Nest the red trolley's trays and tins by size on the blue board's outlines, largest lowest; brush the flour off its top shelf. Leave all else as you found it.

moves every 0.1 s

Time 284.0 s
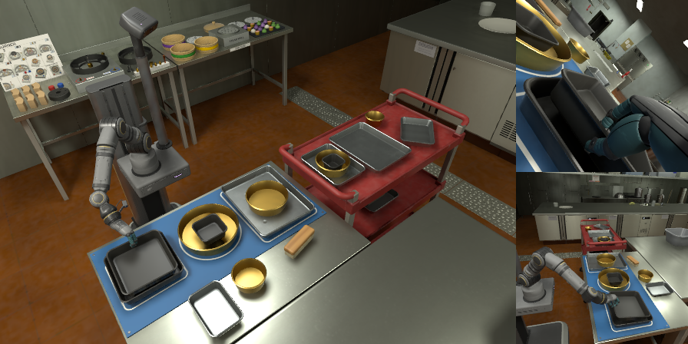C541 R368779473519596478570471434000t514529606i517540600m504539596e341705569

R501520499508500509500
R502514498512500514500
R502511498514500517500
R502510498513500516500
R502510498511500514500
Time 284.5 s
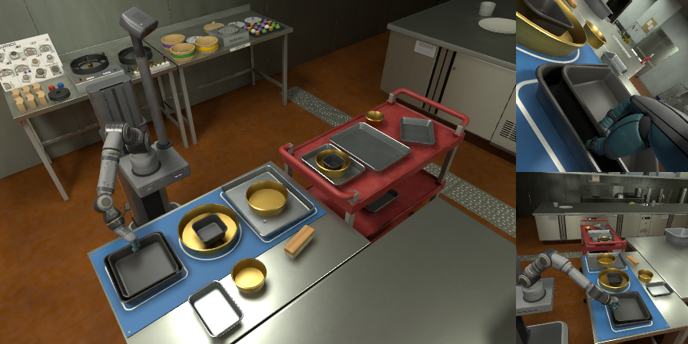C541 R368784473505600492573490432000t515529606i517539600m504538595e347709565

R501508498507501510500
hold
Rt500525490i499488492
R500503500502500502500
hold
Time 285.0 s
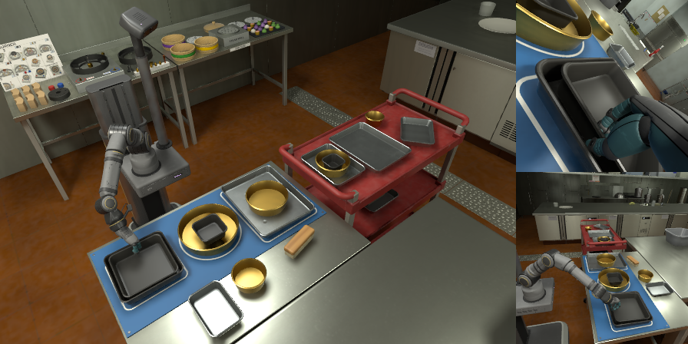C541 R368786473498600497573500431000t515529605i518540600m504539595e350711563

hold
Rt500520493i499490495m501492494
Rt500507498i500497498m500497498
R500501501t500499500i500501500m500501500
R499499501502500501500t500499500i500501500m500501500
R499490501t500498500i500502500m500502500
